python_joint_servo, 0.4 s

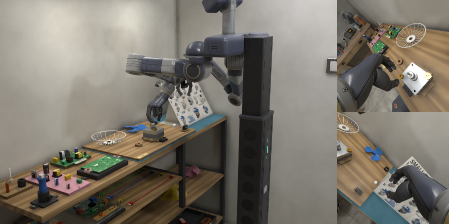R joints 68 41 -60 129 44 -101 13, 406 -238 1042, 0 0 -100, 98 21 0, 29, tips 15 25 124, 24 69 125, 6 69 125, -10 41 66, -21 39 59. L joints 6 91 -110 97 77 -105 163, 404 80 958, 0 1 -100, -32 -95 -1, 30, tips 15 -24 124, 23 -69 125, 6 -69 125, -10 -40 66, -21 -39 60. Torso joints 637. Base. Camera -680 1646 1476, 52 -82 -24, -84 -53 -2
right.servo_j([1.190, 0.708, -1.047, 2.244, 0.760, -1.757, 0.229])
right.gripper.move(0.029)
right.move_thumb(0.015, 0.025, 0.124)
right.move_index(0.024, 0.069, 0.125)
right.move_middle(0.006, 0.069, 0.125)
right.move_ring(-0.010, 0.041, 0.066)
right.move_little(-0.021, 0.039, 0.059)
left.servo_j([0.099, 1.586, -1.926, 1.691, 1.351, -1.841, 2.845])
left.gripper.move(0.030)
left.move_thumb(0.015, -0.024, 0.124)
left.move_index(0.023, -0.069, 0.125)
left.move_middle(0.006, -0.069, 0.125)
left.move_ring(-0.010, -0.040, 0.066)
left.move_little(-0.021, -0.039, 0.060)
torso.move(0.637)
base.move(0.000, 0.000, 0.000)

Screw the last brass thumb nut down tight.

right.servo_j([1.188, 0.710, -1.047, 2.243, 0.762, -1.759, 0.229])
right.move_index(0.024, 0.068, 0.126)
right.move_ring(-0.010, 0.041, 0.065)
right.move_little(-0.022, 0.039, 0.060)
left.servo_j([0.068, 1.539, -1.978, 1.610, 1.377, -1.800, 2.932])
left.move_index(0.024, -0.069, 0.125)
left.move_little(-0.021, -0.039, 0.059)
